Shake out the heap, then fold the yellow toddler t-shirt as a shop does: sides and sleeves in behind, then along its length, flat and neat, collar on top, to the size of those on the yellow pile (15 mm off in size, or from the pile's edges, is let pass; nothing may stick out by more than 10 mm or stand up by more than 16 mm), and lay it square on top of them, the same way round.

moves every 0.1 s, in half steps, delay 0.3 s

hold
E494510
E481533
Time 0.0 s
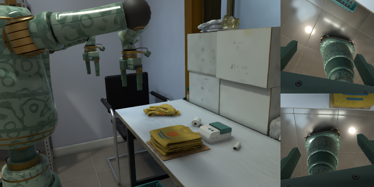C514 R487554493500600501557501418110e496484422 L430547568500600500558499419110e362504592

E467560
E459575
E463567
hold
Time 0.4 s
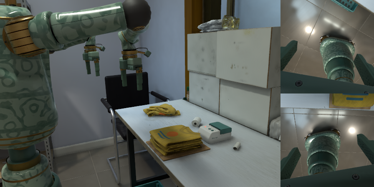C514 R487554493500600501557501418110e496484422 L430547568500600500558499419110e362504592

hold
hold
hold
hold
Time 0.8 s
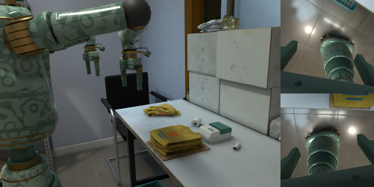C514 R487554493500600501557501418110e496484422 L430547568500600500558499419110e362504592

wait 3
B502501499
B505503497
R500500500 L500500500 B507506496
B510507494
B512509493
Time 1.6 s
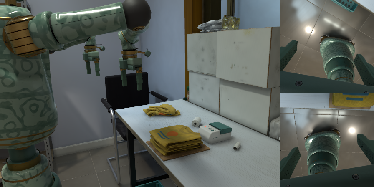C514 R487554493500600501557501418110e496484422 L431547568500600500558499419110e362504592

B515510492
B517512490
B519513489
B521515488
